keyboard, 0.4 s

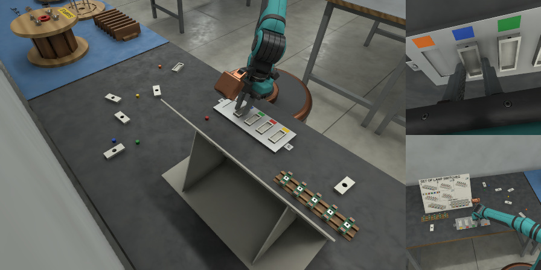R 127 606 674, -28 94 -18, 66 6 -75, 25. Base. Camera 636, -1 74 67, 100 1 0

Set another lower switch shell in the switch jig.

> a2 f2 k1 l1 x8
